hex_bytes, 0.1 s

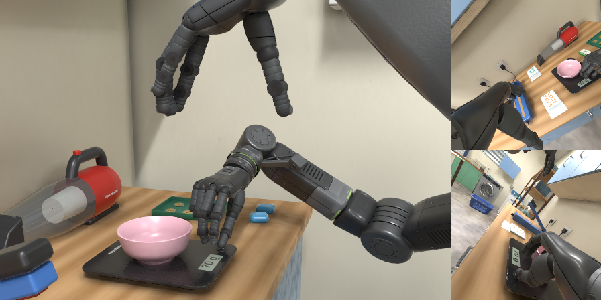R -17 316 792, -22 88 -42, -42 -47 -78, 31, tips 15 24 125, 24 70 125, 7 70 125, -10 41 66, -22 39 60. L 2 56 514, 0 100 0, 95 0 -31, 96, tips 15 12 123, 21 -106 124, 4 -106 125, -13 -107 122, -28 -104 102. Camera 361, 0 20 98, 100 1 0

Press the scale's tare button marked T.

8087FE808800800800AD68008008008008008008008008008008008008008008008038057FD800800800000800800800800800800800800800800800800800800800
